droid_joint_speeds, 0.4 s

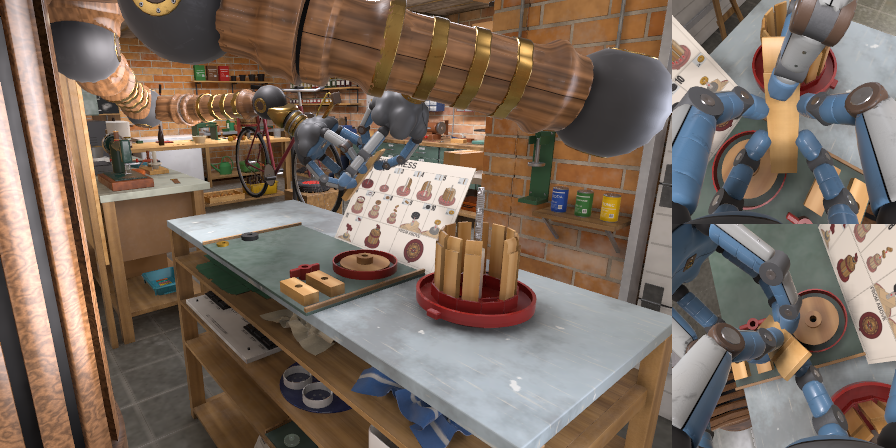R joints 48 75 -82 119 -88 66 -44, 602 8 310, 5 64 -76, 39 -72 -58, 9, tips 0 -14 179, 144 0 159, 0 15 178, -144 0 159. L joints 66 76 -100 135 -116 39 -34, 585 41 274, 38 -72 -58, -45 -69 57, 40, tips 0 30 177, 29 -4 177, 3 -29 176, -28 2 177. Torso joints 465. Base. Camera -117 -721 439, 61 74 -27, 77 -64 -2

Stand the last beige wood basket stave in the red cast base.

[0.00, 0.00, 0.00, 0.00, 0.00, 0.00, 0.00, 1.00, 0.000, 0.008, -0.004, -0.027, 0.000, 0.020, 0.000, -0.011, -0.008, 0.019, 0.000, 0.014, 0.00, 0.00, 0.00, 0.00, 0.00, 0.00, 0.00, 0.79, -0.003, 0.027, 0.013, 0.035, -0.035, 0.017, 0.032, -0.035, 0.015, -0.035, 0.031, 0.015, 0.000, 0.000, 0.000, 0.000]
